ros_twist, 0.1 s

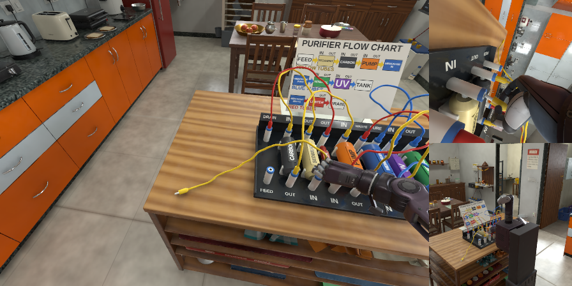R 562 -247 113, 87 19 -46, -18 98 6, 3, tips 15 28 90, 16 49 91, 5 38 53, -8 36 47, -18 35 43. Base. Head 10 46. Camera 130 11 606, 69 13 -72, 18 -98 0

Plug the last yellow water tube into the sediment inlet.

twist: {linear: {x: 0.012, y: 0.006, z: -0.013}, angular: {x: 0.00, y: 0.00, z: 0.00}}
gripper: {position: 0.000}
thumb: {thumb_x: 0.000, thumb_y: 0.000, thumb_z: 0.000}
index: {index_x: 0.000, index_y: 0.000, index_z: 0.000}
middle: {middle_x: 0.000, middle_y: 0.000, middle_z: 0.000}
ring: {ring_x: 0.000, ring_y: 0.000, ring_z: 0.000}
little: {little_x: 0.000, little_y: 0.000, little_z: 0.000}
cmd_vel: {linear: {x: 0.000, y: 0.000}, angular: {z: 0.00}}
head: {pan: 0.00, tilt: 0.00}
